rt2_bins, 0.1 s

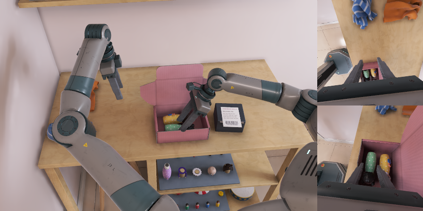R 635 164 862, -5 49 -87, 100 -2 -7, 52. L 698 410 1022, 0 -16 -99, 100 -2 0, 55. Base. Camera -143 328 1768, 70 -6 -71, -10 -99 -1

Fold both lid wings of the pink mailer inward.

0 123 123 148 126 128 128 152 130 124 130 130 128 128 145 128 128 128
